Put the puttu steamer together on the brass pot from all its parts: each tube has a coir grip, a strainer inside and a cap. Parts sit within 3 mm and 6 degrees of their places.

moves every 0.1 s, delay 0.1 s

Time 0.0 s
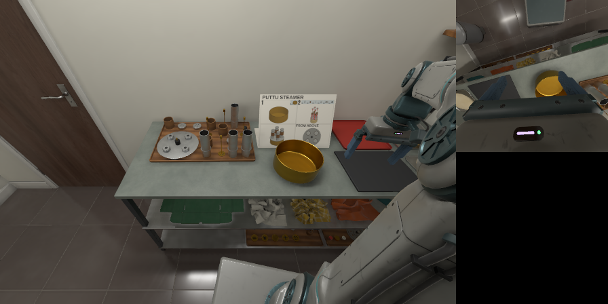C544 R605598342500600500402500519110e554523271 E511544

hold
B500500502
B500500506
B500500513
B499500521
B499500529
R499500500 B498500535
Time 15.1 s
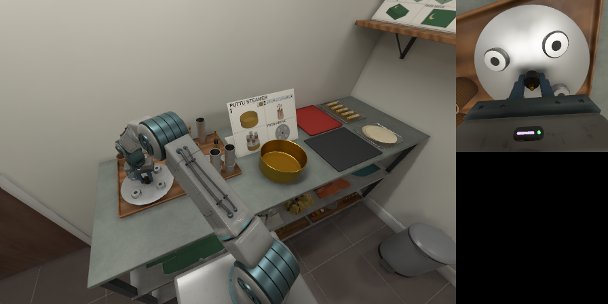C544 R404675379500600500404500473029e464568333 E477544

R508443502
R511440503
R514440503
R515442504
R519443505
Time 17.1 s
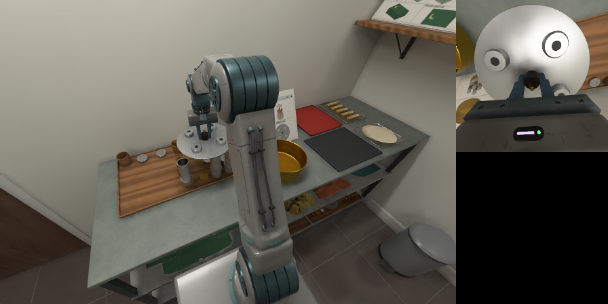C544 R478624399499600501404499473029e508534321 E477544

R556493515
R555493515
R553494514
R551497514
R541505511
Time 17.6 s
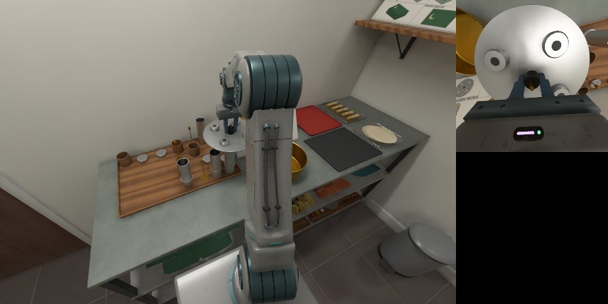C544 R506622407499600501404499473029e518534324 E477544

R529512508
R514514503
R505510501
R500503499
R500499499
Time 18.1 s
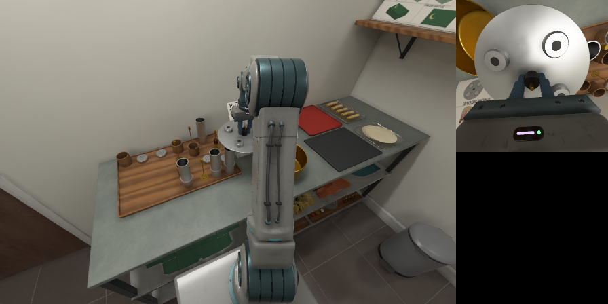C544 R519628411499600501404499473029e522537327 E477544

hold
hold
hold
R505499499
R512501499
R525504498
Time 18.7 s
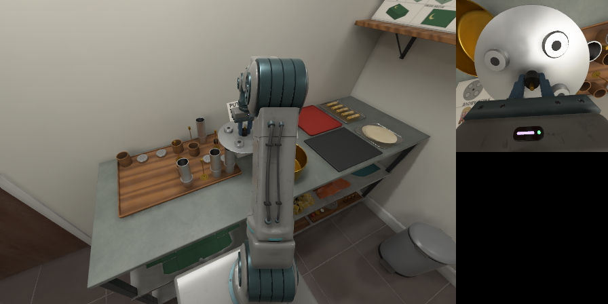C544 R520629411499600501404500473029e523537328 E477544

R535507497499501500500
R543510496
R546511496
R546511496
R546512496
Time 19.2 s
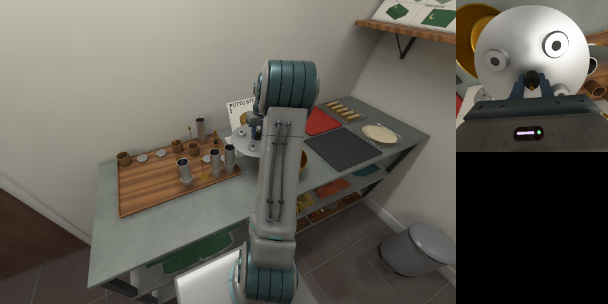C544 R539635409499600500404499473029e530539330 E477544

R546514496
R546515497
R544516496
R540519497
R531521497
